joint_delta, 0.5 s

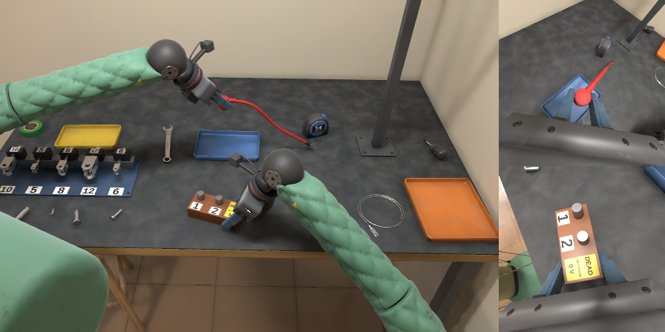R joints 42 40 -37 126 -101 91 -17, 627 -99 819, 7 54 -84, 99 -12 0, 60. L joints 87 34 -76 101 -106 64 23, 868 -19 969, 45 -47 -76, -72 -69 0, 27. Torso joints 492. Camera -53 -269 1601, 73 14 -67, 20 -98 1

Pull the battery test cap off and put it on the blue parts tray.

R499500499499500499499525 L444498473475480432440473
